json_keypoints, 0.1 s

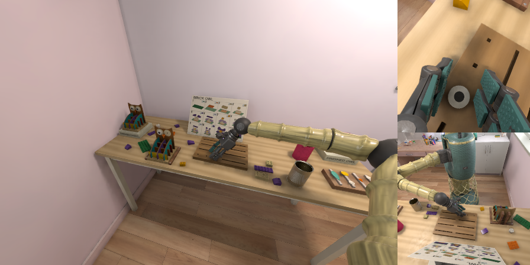R 708 -181 53, 10 56 -82, 98 -18 0, 42. Base. Head -8 33. Camera 139 -13 576, 83 -11 -54, -14 -99 0
{"arm": {"points": [696.4, -248.6, 151.2, 677.6, -175.3, 53.0, 738.8, -186.3, 52.8]}, "base": [0.0, 0.0, 0.000], "head": [-0.137, 0.568]}

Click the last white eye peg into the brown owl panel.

{"arm": {"points": [695.7, -247.9, 150.9, 696.6, -178.3, 52.6, 718.4, -182.2, 52.5]}}
